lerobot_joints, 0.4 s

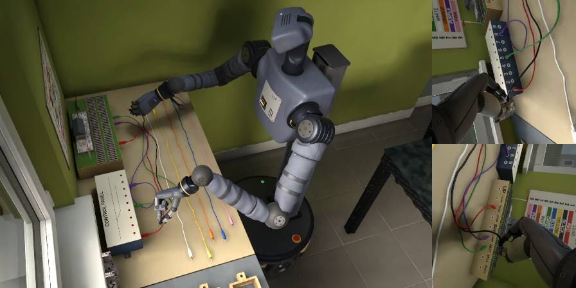R joints 8 37 -9 119 12 -59 -36, 572 -344 118, 57 -59 -57, 72 69 1, 1, tips 14 35 124, 16 57 126, 7 45 65, -10 43 57, -22 41 52. L joints 31 24 -27 107 14 -77 -39, 622 212 120, 50 53 -69, -61 78 15, 0, tips 14 -36 124, 16 -57 126, 6 -45 63, -10 -43 56, -22 -41 51. Torso joints 683. Base. Camera 798 962 1413, -29 -59 -76, -92 38 5
{"right_j1.pos": 8.1, "right_j2.pos": 37.4, "right_j3.pos": -9.0, "right_j4.pos": 118.7, "right_j5.pos": 11.7, "right_j6.pos": -58.8, "right_j7.pos": -35.5, "right_grip.pos": 1, "right_thumb_x.pos": 14.0, "right_thumb_y.pos": 34.9, "right_thumb_z.pos": 124.2, "right_index_x.pos": 15.8, "right_index_y.pos": 56.9, "right_index_z.pos": 126.2, "right_middle_x.pos": 6.8, "right_middle_y.pos": 44.6, "right_middle_z.pos": 64.7, "right_ring_x.pos": -10.0, "right_ring_y.pos": 42.8, "right_ring_z.pos": 57.2, "right_little_x.pos": -21.6, "right_little_y.pos": 41.3, "right_little_z.pos": 52.3, "left_j1.pos": 31.4, "left_j2.pos": 24.1, "left_j3.pos": -27.1, "left_j4.pos": 107.0, "left_j5.pos": 14.0, "left_j6.pos": -77.5, "left_j7.pos": -38.7, "left_grip.pos": 0, "left_thumb_x.pos": 13.9, "left_thumb_y.pos": -35.8, "left_thumb_z.pos": 124.3, "left_index_x.pos": 15.9, "left_index_y.pos": -56.8, "left_index_z.pos": 125.9, "left_middle_x.pos": 6.3, "left_middle_y.pos": -45.1, "left_middle_z.pos": 63.2, "left_ring_x.pos": -9.9, "left_ring_y.pos": -43.0, "left_ring_z.pos": 56.3, "left_little_x.pos": -22.1, "left_little_y.pos": -41.3, "left_little_z.pos": 51.2, "t1.pos": 683.2, "forward.pos": 0.0, "left.pos": 0.0, "turn_left.pos": 0.0}

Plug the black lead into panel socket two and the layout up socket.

{"right_j1.pos": 12.7, "right_j2.pos": 42.0, "right_j3.pos": -15.8, "right_j4.pos": 115.8, "right_j5.pos": 26.6, "right_j6.pos": -49.6, "right_j7.pos": -44.8, "right_grip.pos": 0, "right_thumb_x.pos": 15.9, "right_thumb_y.pos": 49.8, "right_thumb_z.pos": 119.7, "right_index_x.pos": 18.6, "right_index_y.pos": 41.8, "right_index_z.pos": 120.6, "right_middle_x.pos": 6.8, "right_middle_y.pos": 44.6, "right_middle_z.pos": 63.8, "right_ring_x.pos": -10.0, "right_ring_y.pos": 42.8, "right_ring_z.pos": 56.2, "right_little_x.pos": -21.6, "right_little_y.pos": 41.3, "right_little_z.pos": 51.3, "left_j1.pos": 30.6, "left_j2.pos": 29.6, "left_j3.pos": -27.3, "left_j4.pos": 104.3, "left_j5.pos": 30.4, "left_j6.pos": -64.2, "left_j7.pos": -54.0, "left_grip.pos": 0, "left_thumb_x.pos": 16.0, "left_thumb_y.pos": -52.8, "left_thumb_z.pos": 118.3, "left_index_x.pos": 18.7, "left_index_y.pos": -41.1, "left_index_z.pos": 119.7, "left_middle_x.pos": 6.3, "left_middle_y.pos": -45.0, "left_middle_z.pos": 63.0, "left_ring_x.pos": -9.9, "left_ring_y.pos": -43.2, "left_ring_z.pos": 56.2, "left_little_x.pos": -21.8, "left_little_y.pos": -41.3, "left_little_z.pos": 51.0, "t1.pos": 683.2, "forward.pos": 0.2, "left.pos": 0.0, "turn_left.pos": 0.0}
